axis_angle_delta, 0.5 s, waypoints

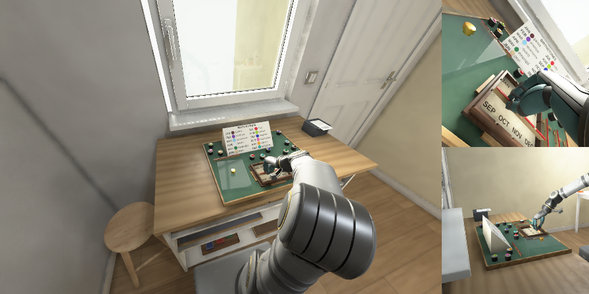R 398 -197 59, 10 -3 -99, 99 3 10, 0, tips 12 34 104, 18 45 105, 4 45 105. Base. Camera 21 134 569, 75 -22 -63, -28 -96 0

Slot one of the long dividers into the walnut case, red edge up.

position: 0.1 -0.3 -0.4; rotation: -0.95 0.29 0.09 1.0; thumb: 0.1 1.0 -0.4; index: -0.1 -0.7 -0.3; middle: -0.1 -0.5 -0.2
base: 0.0 0.0 0.0
